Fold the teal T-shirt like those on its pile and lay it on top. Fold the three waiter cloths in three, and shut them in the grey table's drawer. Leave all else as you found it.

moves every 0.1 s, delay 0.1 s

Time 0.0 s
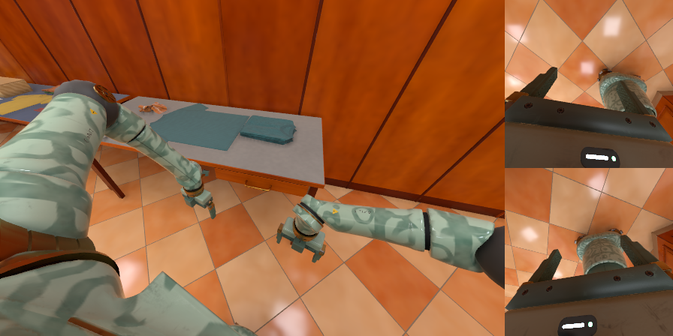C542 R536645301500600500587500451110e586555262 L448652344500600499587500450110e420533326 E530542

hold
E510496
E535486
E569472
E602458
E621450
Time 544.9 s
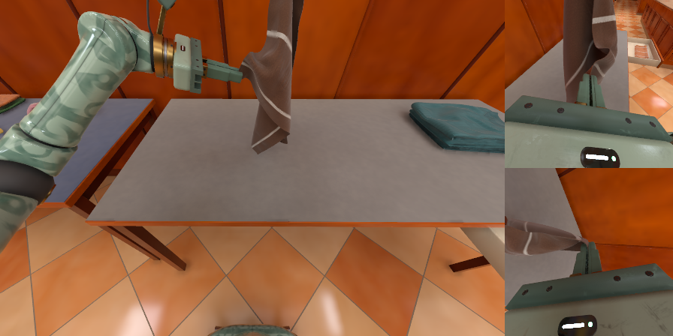C548 R520490353510552585506415552002e575494283 L492532344590534527520524405002e399551286 E500548

R505503506500499500500 L487482506506494513500
R506503507500499500500 L487482507507494513500
R506503507499498500500 L487482508507493514500
R506502507 L487482508507493514500
R506502506 L488483507507493514500
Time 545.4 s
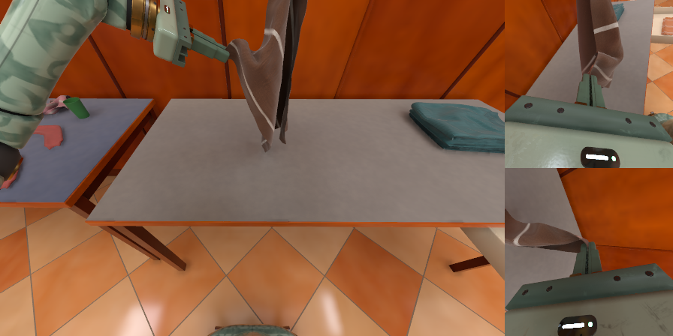C548 R523492357507554584504416553002e577497285 L485524348576550542522540411002e399536287 E500548

R506502506500499500500 L488483508507493514500
R506503507499498500500 L489482509507493514500
R506503507 L490483509507493514500
R506503507500499500500 L490484510506493513500
R506502507500498500500 L489484510506493513500
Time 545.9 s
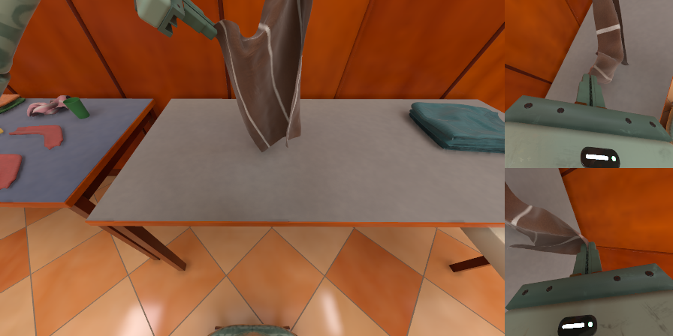C548 R526494361506555584504416554002e578500286 L479515353556561557521556420002e402524288 E500548

R506502507 L490484511507494513500
R506503506499499500500 L491484511507494513500
R505503506499499500500 L492486511506494513500
R505502506 L492486511506494512500
R505502505500499500500 L493487512506494511500
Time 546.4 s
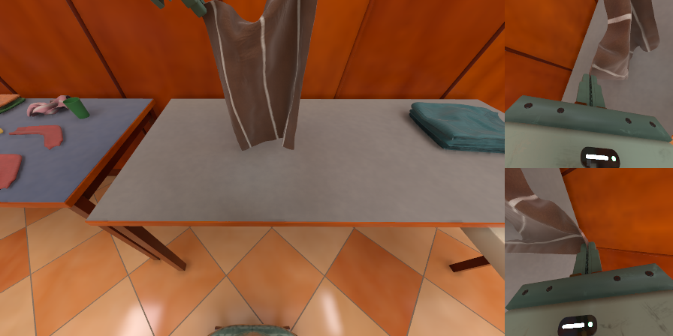C548 R529495365503556583502417556002e580502287 L474508359534565568514568428002e409514288 E500548

R505502505500499500500 L493487512506494511500
R504502505499499500500 L494488511506495511500
R504501505 L495489510505495510500
R503501504500499500500 L495490510505495509500
R504501504500498499500 L495490509505495509500
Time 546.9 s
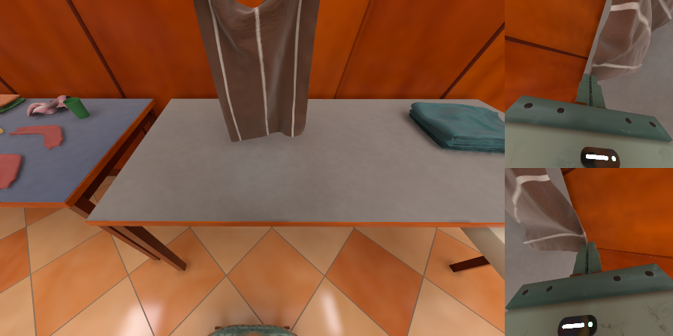C548 R531497368502557582502418557002e580504287 L471502366516562577507577436002e415508289 E500548

R504501503 L496491508504496508500
R503501503 L497492508504497507500
R502501503 L497493507504497506500
R502501502500499500500 L497494506503497506500
L499496503
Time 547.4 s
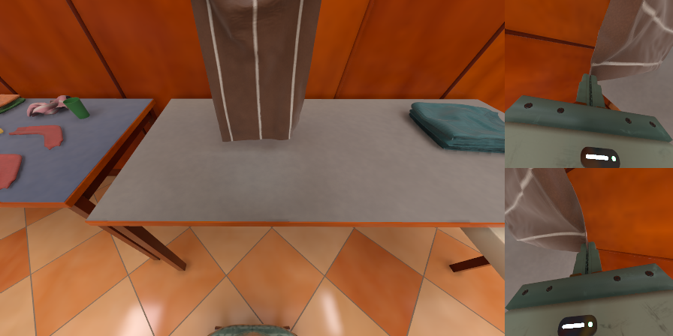C548 R532498370501557582500418557002e581505288 L469498370503558581501581442002e421506289 E500548

L500498500501499501500
R500499499
hold
hold
hold
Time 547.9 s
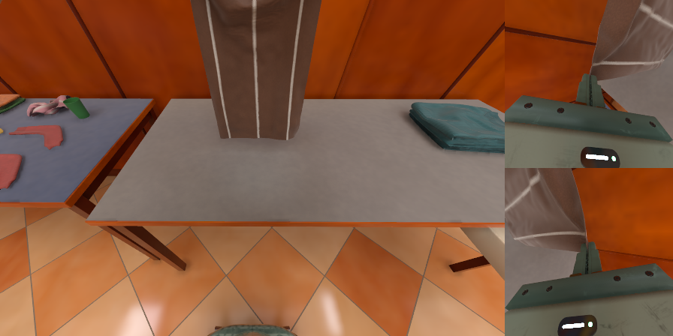C548 R533498371501557582500418557002e581505288 L469498371500557582500582443002e421505289 E500548

hold
hold
hold
hold
hold
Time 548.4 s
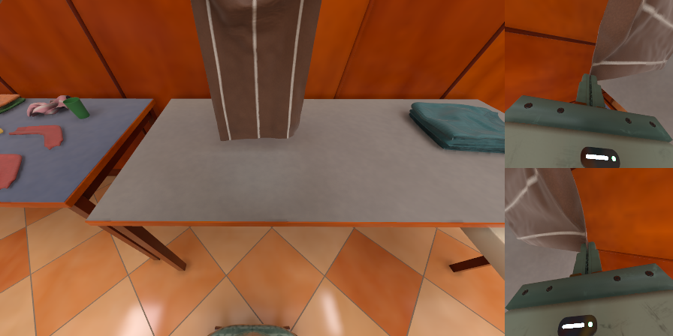C548 R533498371501557582500418557002e581505288 L469498371500557582500582443002e421505289 E500548

hold
hold
hold
hold
hold
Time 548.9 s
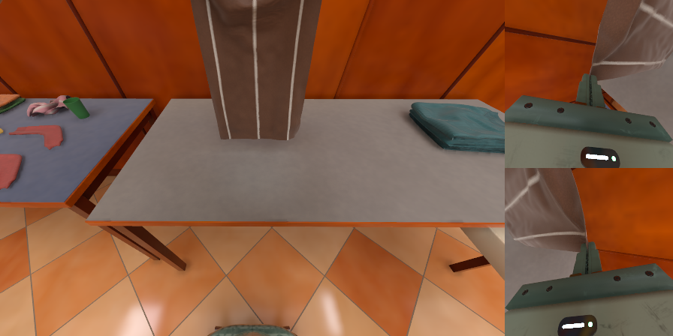C548 R533498371501557582500418557002e581505288 L469498371500557582500582443002e421505289 E500548

hold
hold
hold
hold
R501501505 L499500506
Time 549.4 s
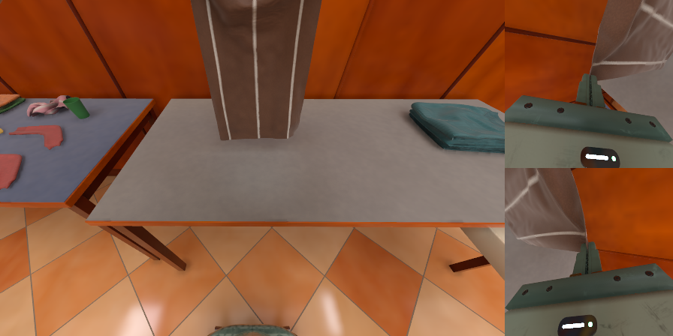C548 R533498371501557582500418557002e581505288 L469498371500557582500582443002e421505289 E500548

R502503511 L498500513501500500500
R502505514501500500500 L498502516502500500500
R502505513502500500500 L498503514
R502506511502500500500 L498503511502500500500
R502507510502500500500 L498504509503500500500
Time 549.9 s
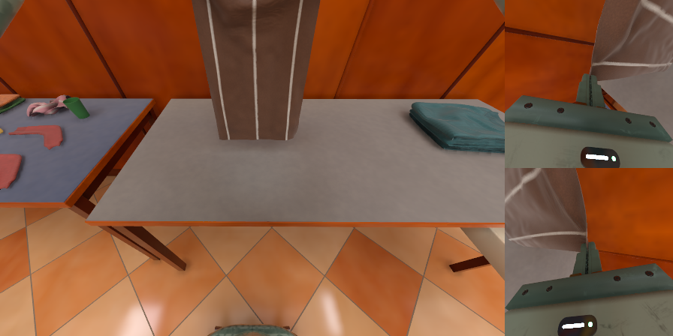C548 R534500376501556583500417556002e579507289 L468499377500556583500583444002e424507291 E500548

R501509508502500500500 L499507507503500500500
R501510506502500500500 L499509505
R501512502e507504500 L499511500500500500500
R501513498500500500500e507502499 L500513495498500500500e493502500
R500513494497500500500e505504500 L500514491496500500500
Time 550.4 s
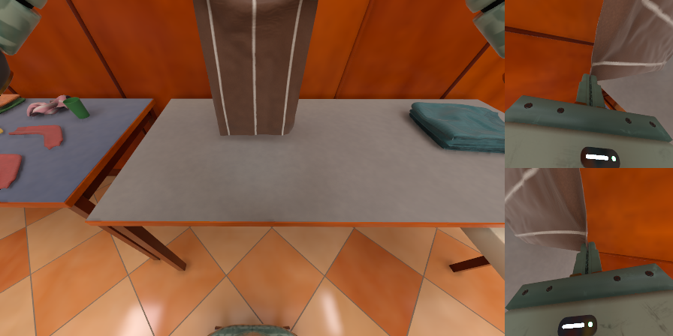C548 R534506380501554584500416554002e582510290 L468504380500554584500584446002e421510291 E500548

R500513491495500500500e504503500 L500512487495501500500
R500513487494500500500e506504499 L499511484494500500500
R500512484494500500500e507500498 L499510482494500500500
R500511481494500500500e508499497 L501510481494500500500
R500510479494500499500 L500511480493500500500
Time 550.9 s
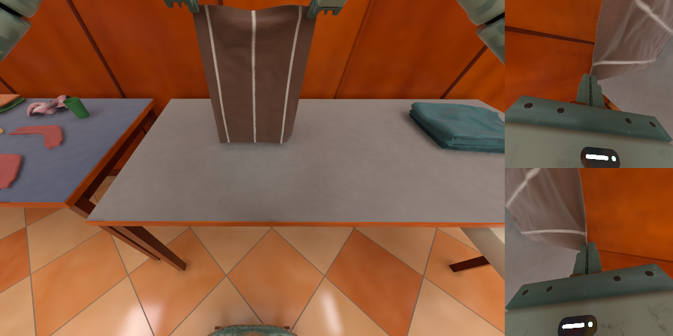C548 R534513374501561579501421561002e585511289 L468510373501562579500579438002e417511290 E500548

R499511479493500499500 L500511480493500500500
R500513480493500500500 L500513480493500500500
R500513481493500500500 L500513481493500500500
R500513480492499500500 L500513480493500500500
R500513479492500500500 L500513479493500500500
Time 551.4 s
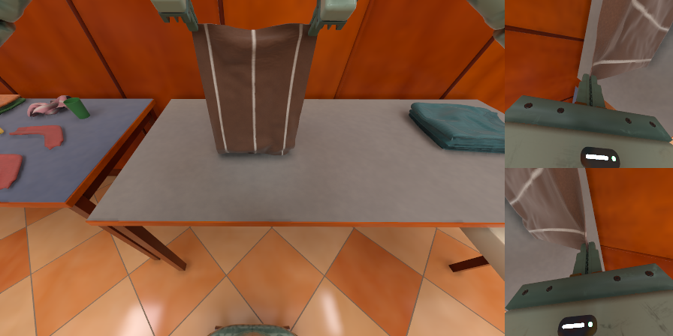C548 R534520363501571571500429571002e589512288 L468518362501571570500570429002e413511289 E500548

R500514479493500500500 L500513479493500501500
R500515480493500500500 L500514480493500501500
R500515480493500500500 L500515480494500500500
R499516480494500500500 L500517480494500500500
R499517480494500500500 L500518480495500500500
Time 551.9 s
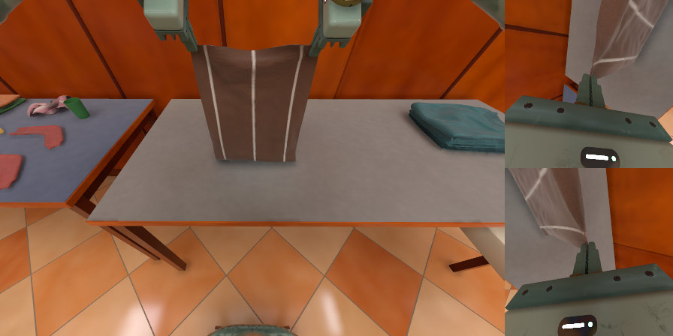C548 R534528354501578563500437578002e593512286 L468525353500578563500563422002e409511287 E500548

R501519480494500500500 L500519480495500500500
R500520480494500500500 L500520480494500500500
R500520480495500500500 L499520480494500500500
R499520480495500500500 L500520480495500500500
R500521480494500500500 L500521481495500500500
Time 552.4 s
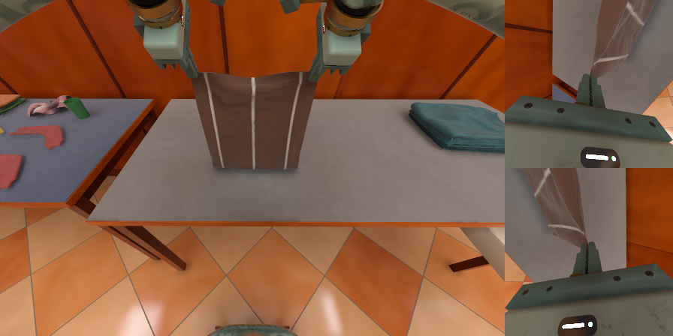C548 R534538344501583556501444583002e597513284 L467536343500583555500555417002e404513285 E500548

R500522481494500500500 L500521481494500500500
R500521481494500500500 L500521481494500500500
R500521481494500500500 L500520481494500500500
R500520480495500500500 L500519481495500500500
R500519480495500500500 L500519480495500500500
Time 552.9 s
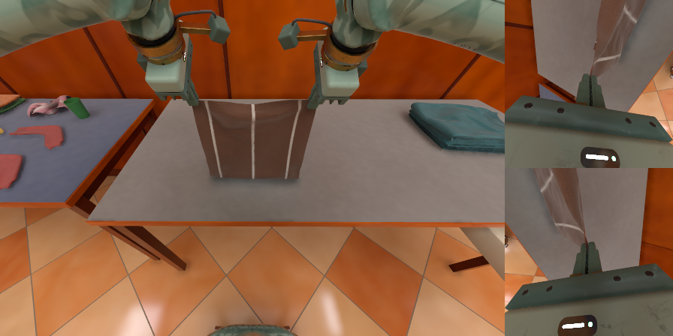C548 R534549334501588548501452588002e601516283 L467547333500588547500547412002e401515284 E500548

R500518481495499500500 L500518480495500500500
R500517481494500500500 L500517481495500500500
R500516481494500500500 L500516481495501500500
R499514481495500500500 L500514480495500500500
R499513480495500500500 L500512480495500500500
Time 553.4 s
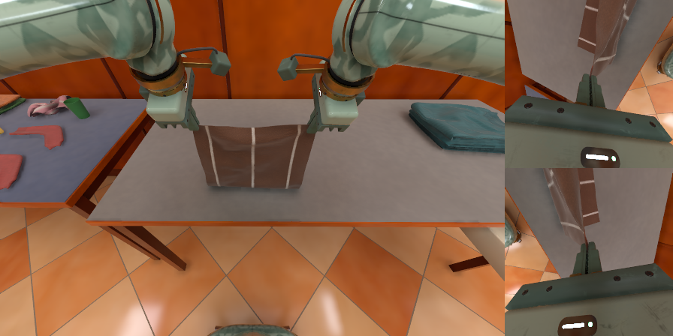C548 R534559324500592539501461592002e603518282 L467556323500592540499540408002e398516283 E500548

R500511480495500500500 L500510481495500500500
R500509481495500500500 L500509481495500500500
R500508481495500500500 L500508480495500500500
R500506480496500500500 L500507480495500500500
R500505480496500500500 L500505480496500500500
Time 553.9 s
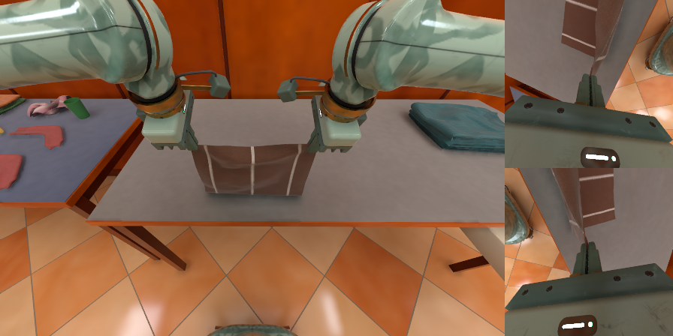C548 R534564315500595532501468595002e605518281 L467561313500595532499532405002e397516282 E500548

R500504481496500500500 L500504480497500500500
R500504481496500500500 L500504481497500500500
R500503481497500500500 L500504481496500500500
R500503481497500500500 L500504481496500500500
R500503482497500500500 L500503482497500500500
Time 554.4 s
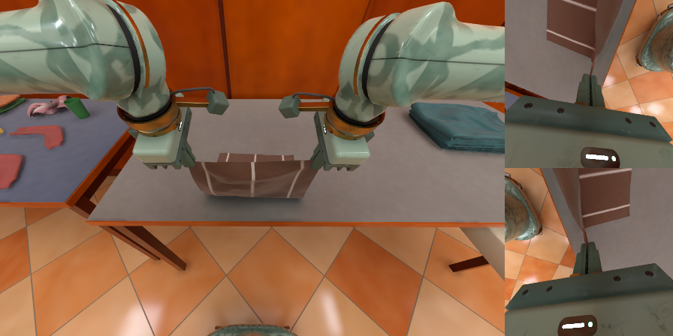C548 R534566305500596527501473596002e606516280 L467564303500597526500526403002e395515281 E500548

R500503482496500500500 L500503482497500500500
R500502483 L500502483e498502500
R500501483497500500500 L500502483497500500500e499501500
R499501484497500500500 L500502484
R500501485497500500500 L500501485498500500500
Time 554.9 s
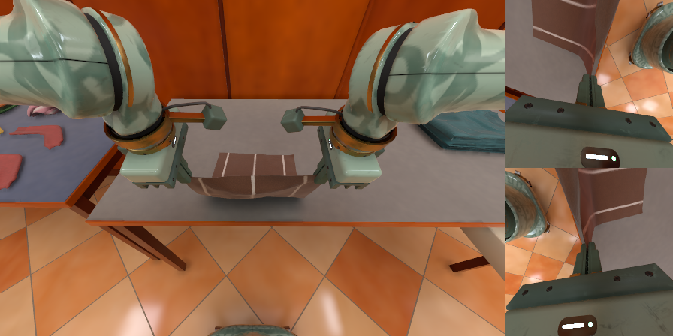C548 R534567296500598522501478598002e606514279 L467565294500598522500522402002e395514280 E500548

R500501485 L500500486497500500500
R500500487498500500500 L500500487
R500500488497500500500 L500500488498500500500
R500500489 L500500489498500500500
R500500493 L500500493
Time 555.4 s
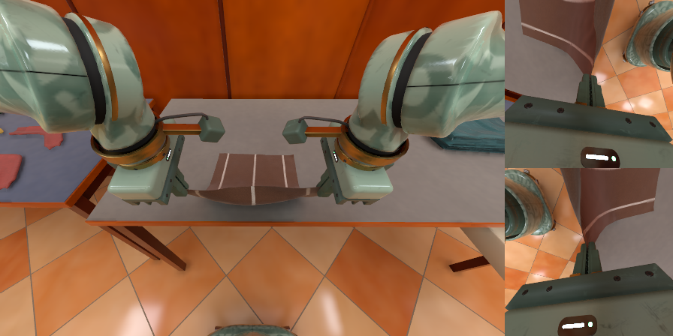C548 R534568289500598518501482598002e606513278 L467565288500598518500518402002e395512279 E500548

hold
hold
hold
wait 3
R500500496499500500500 L500500495
R501502493 L500501492499500500500
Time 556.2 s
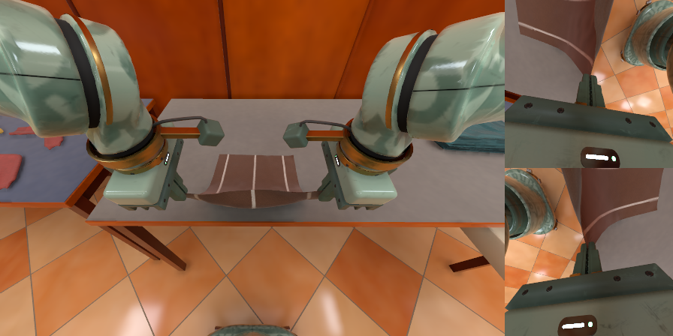C548 R534568288500599517501483598002e606513278 L467565287500598517500517402002e395512279 E500548

R501503493498500500500 L500502492498501500500
R501504496 L500504494
R501506498498500500500 L500506497498500500500
R501508499498500500500 L500508500498499500500
R501510501497500500500 L500510502497500500500
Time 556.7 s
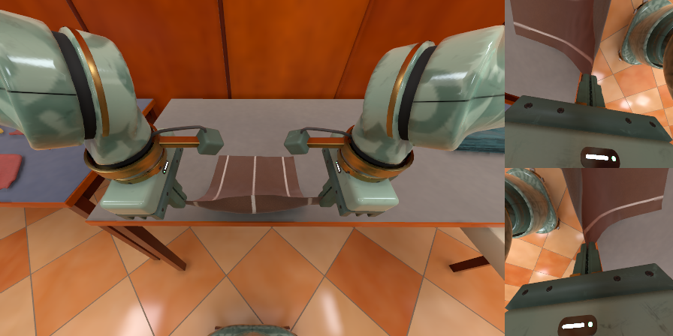C548 R534571286500599514501486599002e607515278 L467568284500599514500514401002e395513280 E500548

R500511502 L500512503497500500500
R500513503498500500500 L500514505497500500500
R500515503498500500500 L500516505497500500500
R500517503497500500500 L499518506497500500500
R500517503497500500500 L499518507497500500500
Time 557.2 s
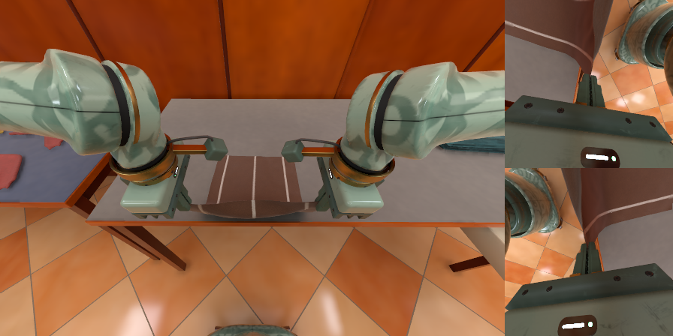C548 R534577287500599510501490599002e607520280 L467575286500600509499509400002e395520282 E500548

R500517504497500500500 L500518508497500500500
R500517505497500500500 L500517509497500500500
R500516506496500500500 L500516510496500500500
R500514507495500500500e501516503 L500515510495500500500
R500513509494500500500 L500514511494500500500
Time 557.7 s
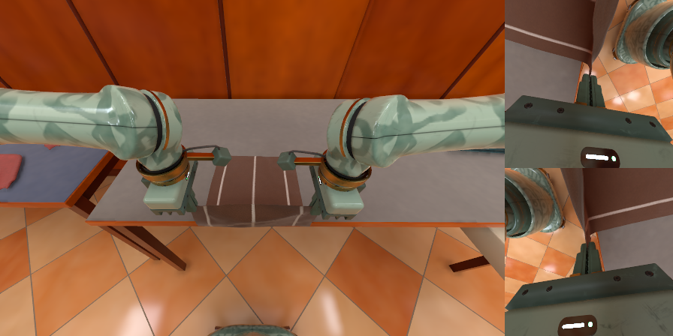C548 R534586290500600503501497600002e606528282 L467584291500600502499502400002e395528284 E500548

R501514510493500500500 L500514513494500500500
R500514512493500500500 L500514515494500500500
R500513513494500500500 L500513515494500500500
R500512514494500500500 L500513515494500500500
R500512514494500500500 L500513515494500500500
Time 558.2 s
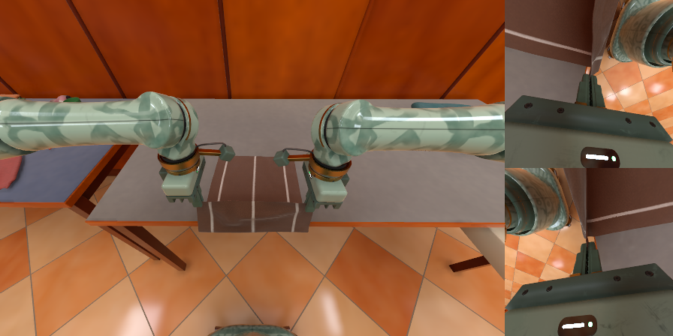C548 R534594296500600491501509600002e604534284 L467591298500600491499491400002e397534286 E500548

R500512514494500500500 L500513515494500500500
R500512513494500500500 L500513515494500500500
R501511513494500501500 L500513514495500500500
R500511512495500501500 L500512513495500500500
R500511512495500500500 L500511513495500500500
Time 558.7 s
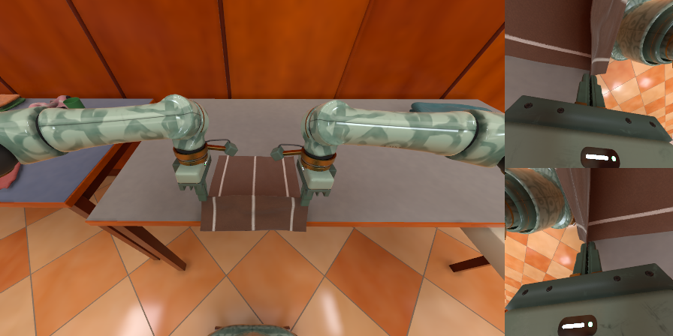C548 R535600303500598480501520598002e601539286 L467599306500598480499480402002e402539289 E500548

R500510511495500500500 L500511512495500500500
R500510511495500500500 L499511512496500500500
R500509511496500500500 L500511511496500500500
R500509510496500500500 L500510511496500500500
R500508509496500500500 L500509511496500500500
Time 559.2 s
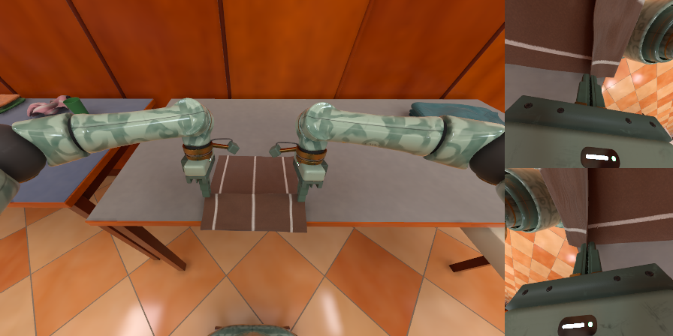C548 R534605309500596471501529596002e596543289 L467605313500596471499471404002e407543291 E500548

R501508509496500500500 L500508509497499500500
R500507508497500500500 L500508508497500500500
R500506507497500500500 L500507508497500500500
R500505507497500500500 L500507508497500500500
R500505507 L500506506498500500500
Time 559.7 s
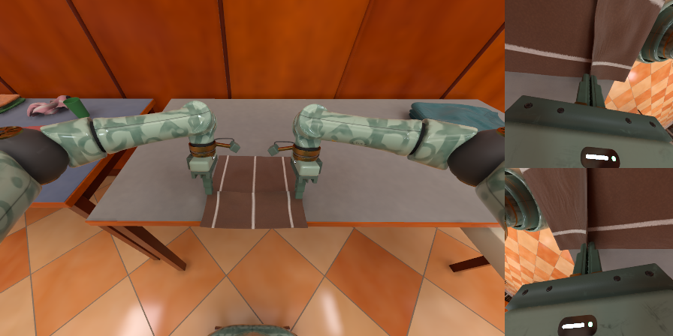C548 R535609314500594465501535594002e592546291 L467609318500594465499465406002e412546293 E500548

R500504505498500500500 L500505505498500500500
R500502502 L500502503
hold
hold
R500499500
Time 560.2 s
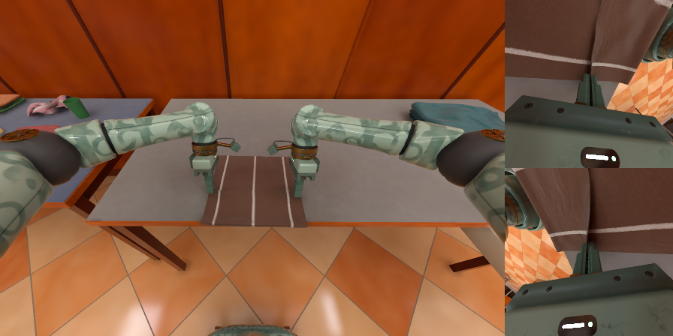C548 R535611316500593462501538593002e590547291 L467611320500593463499463407002e414547293 E500548

hold
R500499500500500500510 L500499500500500500508
R500499499500500500508
R500498500500500500510 L500498501500500500518
R500498501 L500498501
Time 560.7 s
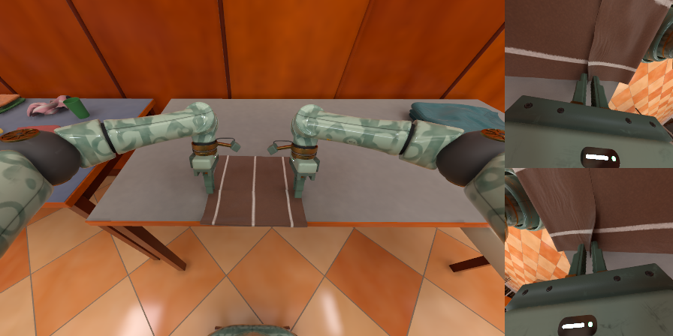C548 R535611316500593462501538593022e590546291 L467611320500593463499463407022e414547293 E500548

R500497502 L500497502
R500497502 L500497502
R500495503500500500504 L500495503500500500504
R500490506 L500490505
R500486507501500500500 L500486507501500500500
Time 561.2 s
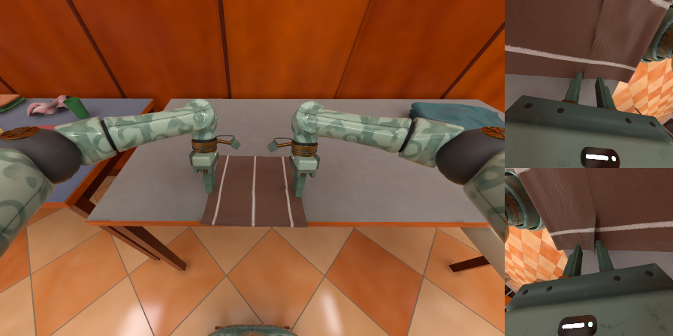C548 R535608318500593462501538593026e589545292 L467608322500593462499462407026e415546294 E500548

R499486505503500500500 L501486505503500500500
R499488503506500500505 L501488502506500500505
R500488502509500500500 L500488501509500500500
R500487502510500500503 L500488500510500500503
R500487502511500500500 L500486500512500500500
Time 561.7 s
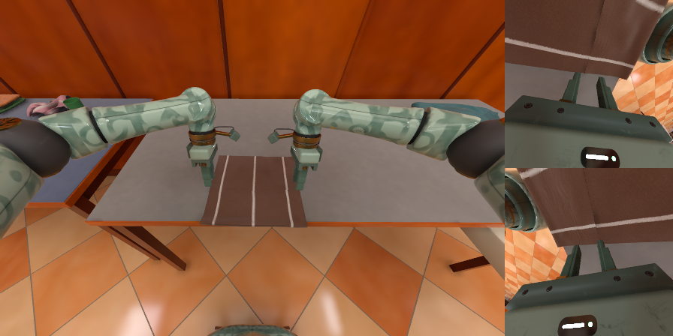C548 R535602320500596473501527596034e592541291 L467602324500596473499473404034e411542293 E500548

R499486503513500500503 L500486501513500500503
R499486503514500500500 L501486501514500500500
R499487501515500500500 L501487500514500500500
R500489500516500500500 L500488500515500500500
R500490500516500500504 L500490499516500500504
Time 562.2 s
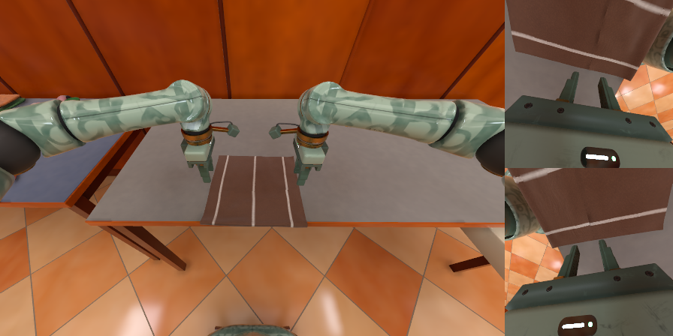C548 R534596322500600499501501600037e598537288 L467596324500600498499498400037e404538290 E500548

R499491500516500499500 L500491499517500500500e487502493
R499492500517500499500 L501492499518500500500e489503494
R499493499518500500500 L500493499518500500500
R500493499518500500503 L500493499517500500503
R500494499517500500500 L501493498517500500500
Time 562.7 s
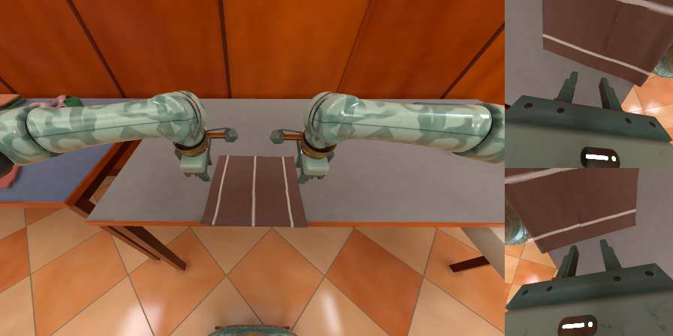C548 R534592322500596530500470596044e603536285 L467592324500596530500530404044e398538287 E500548

R500495500516500500500 L501494498517500500500
R500495500516500500500 L501496498516500500500
R499496499515500500500 L501496498515501500500
R499497499514500500500 L500496498514500500500
R500497499513500500500 L500497498513500500500
